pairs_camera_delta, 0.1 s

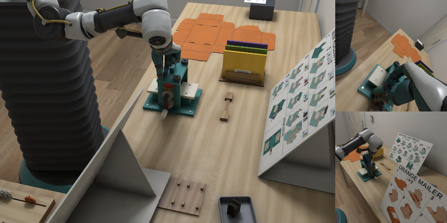R -17 -117 1109, 1 79 61, 21 -60 78, 17, tips 15 31 124, 23 64 125, 6 62 124, -10 40 65, -21 39 59. Base. Camera 720, -1 -79 -61

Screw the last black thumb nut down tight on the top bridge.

position x=-2 y=+1 z=+0 rotation rx=+0.4 ry=+20.2 rz=+15.6 grip=-17 thumb thumb_x=+2 thumb_y=+18 thumb_z=-6 index index_x=-1 index_y=-9 index_z=-3 middle middle_x=+0 middle_y=-7 middle_z=-2 ring ring_x=+0 ring_y=+0 ring_z=-3 little little_x=+1 little_y=+1 little_z=-3 | base forward=+0 left=+0 turn_left=+0.0
